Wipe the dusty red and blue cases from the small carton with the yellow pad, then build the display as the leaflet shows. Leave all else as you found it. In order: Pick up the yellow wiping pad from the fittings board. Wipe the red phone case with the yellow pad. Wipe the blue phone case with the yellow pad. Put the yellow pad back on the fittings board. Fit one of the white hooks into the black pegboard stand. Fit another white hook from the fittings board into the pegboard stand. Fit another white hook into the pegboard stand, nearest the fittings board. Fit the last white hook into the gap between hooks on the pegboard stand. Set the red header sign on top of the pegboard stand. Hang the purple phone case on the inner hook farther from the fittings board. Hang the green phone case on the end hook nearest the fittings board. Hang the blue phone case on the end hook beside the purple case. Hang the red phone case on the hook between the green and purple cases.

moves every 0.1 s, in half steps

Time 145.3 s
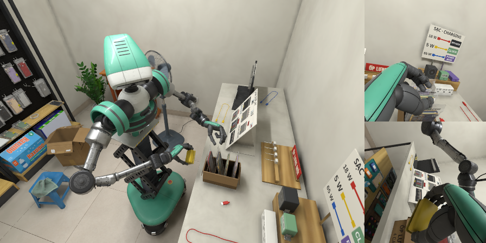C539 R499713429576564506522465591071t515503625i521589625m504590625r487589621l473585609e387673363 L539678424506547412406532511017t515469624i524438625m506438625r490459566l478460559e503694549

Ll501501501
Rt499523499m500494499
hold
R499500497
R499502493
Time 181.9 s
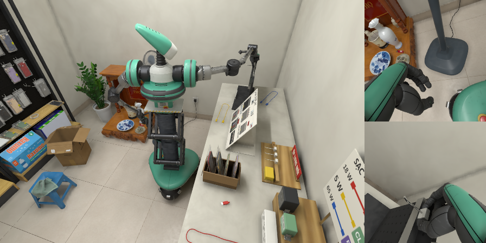C539 R652679662523597495534497594010t514529624i515565625m506543569r490541561l479540555e584644575 L395818625521595475508473404017t515469624i524438625m506438625r490460566l479461560e350697581

Rt501504499i501496499m500500499r500500499
Rt500499500i500501500r500500501l501500500
Rr500500501l500500501
Rt500498500i500502500
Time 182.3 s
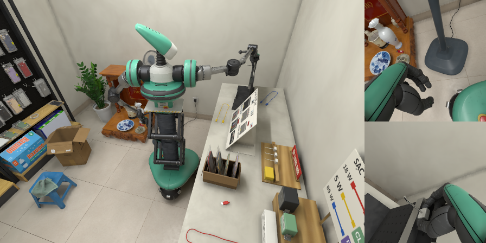C539 R652679662523597495534497594010t514529624i515566626m506543568r490541561l479540555e584644575 L395818625521595475508473404017t515469624i524438625m506438625r490460566l479461560e350697581

Rt500497500i500502500
Rt500496500i500503500
Rt501493500i500504500m500500502r500500502l501500501
Rt501493501l501499502
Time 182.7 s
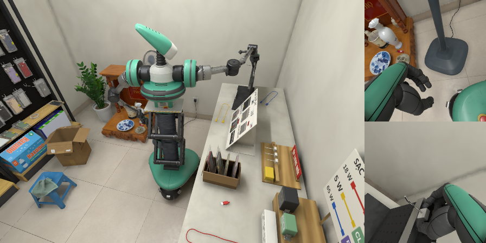C539 R652679662523597495534497594015t514526624i515570626m506543569r490541562l478540556e584644575 L395818625521595475508473404017t515469624i524438625m506438625r490460566l479461560e350697581

Rt501493501m500500502r500499503l501499503
Rm500500502r500500502l500500502
R495490503t501496500m500500502r500500502l500500502
R484470506m500500502
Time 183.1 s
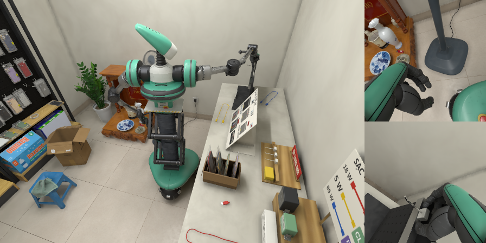C539 R652678662523597495534497594022t515520625i516572626m506543571r490541565l479539559e584644576 L395818625521595475508473404017t515469624i524438625m506438625r490460566l479461560e350697581

R477444509501494496500t501500500m500500502r500499501
R483426504500486492500t500502500m500500502
R492422490501480490500t500503500
R497428472499476487500
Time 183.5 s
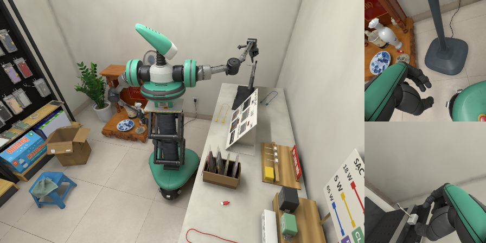C539 R648665663528596497525495597021t515521624i516572626m506543573r490540566l479539560e584642575 L395818625521595475508473404017t515469624i524438625m506438625r490460566l479461560e350697581

R503442449500474485500
R503460431499476487500
R504476437500482492500
R503488466499490496500
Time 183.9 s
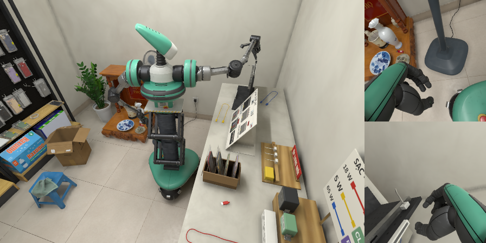C539 R649655651537593503509494599020t515522624i516572626m506543574r490540566l479539560e586643564 L395818625521595475508473404017t515469624i524438625m506438625r490460566l479461560e350697581

hold
hold
hold
hold
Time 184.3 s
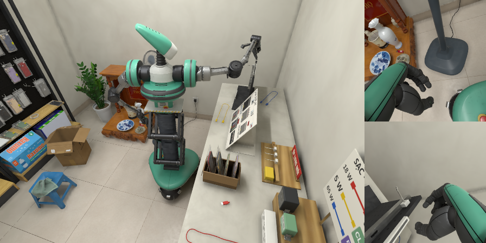C539 R649655650538593503507494600020t515522624i516572626m506543574r490540566l479539560e586643563 L395818626521594475508473404017t515469624i524438625m506438625r490460566l479461560e350697581

hold
R500500498
hold
hold
B499500497
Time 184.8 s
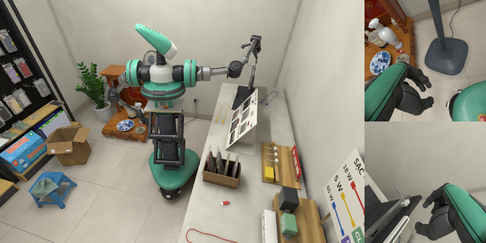C539 R649655650538593503507494600020t515522624i516572626m506543574r490540566l479539560e586643563 L395818625521595475508473404017t515469624i524438625m506438625r490460566l479461560e350697581

B497499489
B493498477
B490497464
B486497452
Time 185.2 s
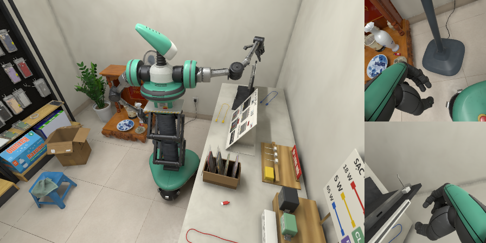C539 R655655636538593500513495599020t515522624i516572626m506543574r490540566l479539560e586643553 L399818627519594474502473404017t515469624i524438625m506438625r490460566l479461560e351697585

B483496443
B480496435
B479496428
B478496423
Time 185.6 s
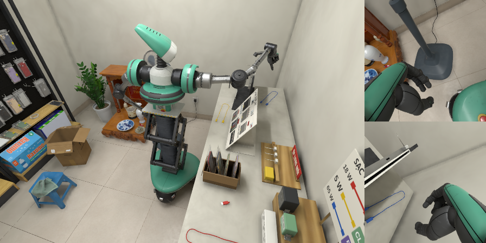C539 R666655589537593493531495595020t515522624i516572626m506543574r490540566l479539560e583643521 L413818628514595471484473405017t515469624i524438625m506438625r490460566l479461560e358697596

B477495421
B477495420
B477495422
B478495426
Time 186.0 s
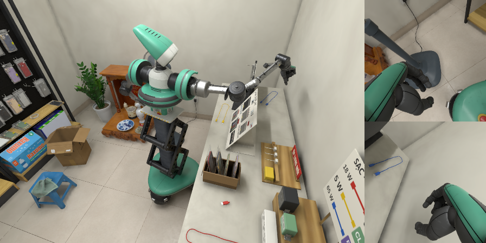C539 R668655538535593486550494586020t515522624i516572626m506543574r490540566l479539560e571643483 L428818627508595468465473410017t515469624i524438625m506438625r490460566l479461560e370697608

B480496432
B483496440
B485497450
B488497461
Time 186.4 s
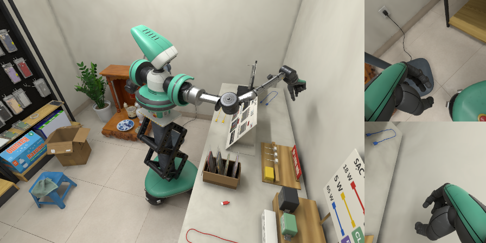C539 R659655486531593479567494574020t515522624i516572626m506543574r490540566l479539560e556643456 L443818622501595467448473419017t515469624i524438625m506438625r490460566l479461560e380697615

R501500502 B492498472
B496499484
hold
hold
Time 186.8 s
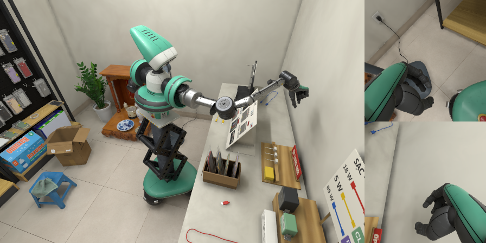C539 R655655472530593478571494571020t515522624i516572626m506543574r490540566l479539560e550643449 L447818620499595467443473422017t515469624i524438625m506438625r490460566l479461560e383697617

hold
hold
hold
E502499
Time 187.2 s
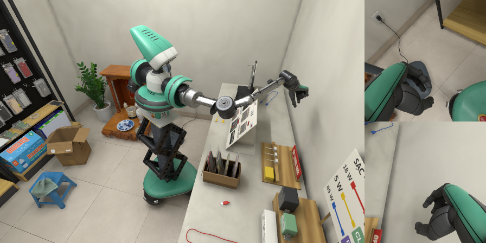C539 R655655473530593477571494571020t515522624i516572626m506543574r490540566l479539560e550643449 L447818621499595467443473422017t515469624i524438625m506438625r490460566l479461560e383697617

E518491
E548478
E581463
E605452
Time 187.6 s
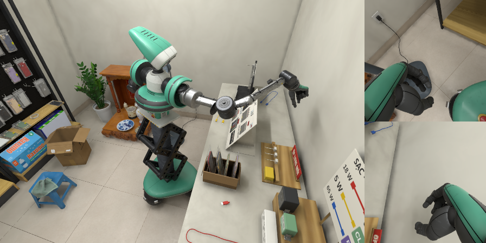C539 R655655473530593477571494571020t515522624i516572626m506543574r490540566l479539560e550643449 L447818621499595467443473422017t515469624i524438625m506438625r490460566l479461560e383697617

E610450
E595457
E563471
hold
